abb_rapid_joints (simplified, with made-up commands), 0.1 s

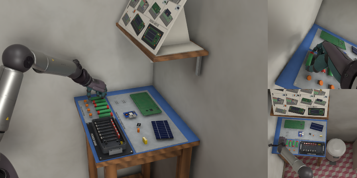R joints -20 35 9 83 -44 30 81, 652 255 21, 9 26 -96, 95 -31 1, 40, tips 15 8 125, 15 82 126, 6 44 71, -10 40 63, -21 40 57. Torso joints 485. Base. Camera -9 -928 771, 53 71 -47, 80 -60 0
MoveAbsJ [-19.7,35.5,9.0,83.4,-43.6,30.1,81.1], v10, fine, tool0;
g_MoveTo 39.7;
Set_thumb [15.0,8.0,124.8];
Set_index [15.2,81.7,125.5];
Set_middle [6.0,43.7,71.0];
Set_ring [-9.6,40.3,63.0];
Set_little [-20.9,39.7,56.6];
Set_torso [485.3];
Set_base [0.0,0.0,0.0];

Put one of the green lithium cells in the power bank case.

MoveAbsJ [-19.3,34.9,9.7,83.1,-43.0,30.9,80.1], v30, fine, tool0;
g_MoveTo 24.8;
Set_thumb [16.1,25.8,123.3];
Set_index [16.3,64.9,123.6];
Set_middle [6.0,43.7,68.8];
Set_ring [-9.7,40.3,60.8];
Set_little [-20.9,39.7,54.7];
